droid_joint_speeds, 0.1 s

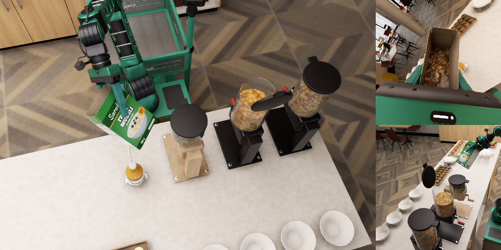R joints -14 -31 -24 94 -5 68 47, 614 -183 494, 74 8 -67, -53 -55 -65, 71. Camera 1228 -149 1612, -41 15 -90, 27 96 4

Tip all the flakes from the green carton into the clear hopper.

[-0.60, -0.12, 0.08, -0.23, -0.15, 0.13, 0.20, 0.53]
